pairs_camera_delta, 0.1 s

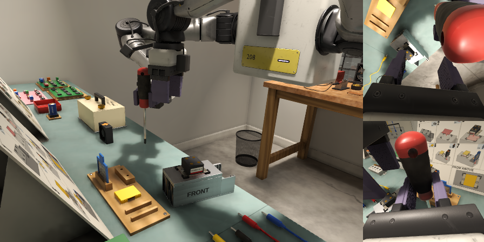R -94 -59 660, -31 36 -88, -95 -12 28, 31. L -33 -64 613, -4 94 33, 39 -29 87, 60. Camera 368, 3 -94 -34

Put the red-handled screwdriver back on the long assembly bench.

R: position x=+0 y=-1 z=+0 rotation rx=+0.0 ry=-0.2 rz=+0.0 grip=-8 | L: position x=-21 y=+36 z=-19 rotation rx=+0.1 ry=+7.7 rz=+2.3
